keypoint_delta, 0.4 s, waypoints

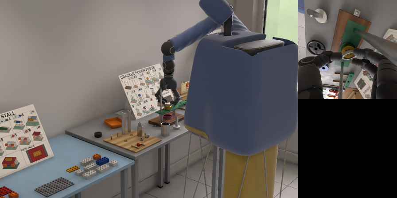R 121 958 2762, 0 99 12, -90 -5 42, 25, tips 0 -24 156, 15 24 159, -15 23 158. Base. Camera 1815, 0 32 95, 100 0 0

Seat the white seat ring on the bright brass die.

R514495524478502479492502472t500504502i500495501m500495502 B500500500
